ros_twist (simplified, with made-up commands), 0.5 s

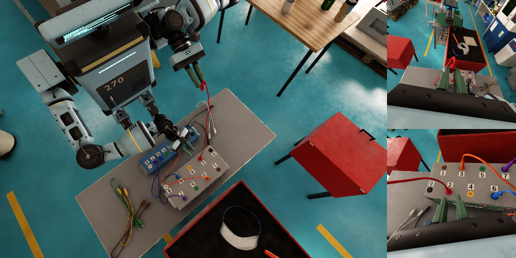R 515 49 192, 65 20 -73, 32 -95 2, 19. L 427 162 552, 84 -8 -54, -9 -100 0, 11. Base. Camera 734 -132 1149, -29 26 -92, 63 77 2

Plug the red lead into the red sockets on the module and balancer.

right_twist: {linear: {x: -0.156, y: -0.162, z: -0.002}, angular: {x: -0.11, y: 0.25, z: 0.36}}
right_gripper: {position: 0.019}
left_twist: {linear: {x: -0.030, y: -0.111, z: -0.121}, angular: {x: 0.00, y: -0.01, z: 0.16}}
left_gripper: {position: 0.000}
cmd_vel: {linear: {x: 0.000, y: 0.000}, angular: {z: 0.000}}
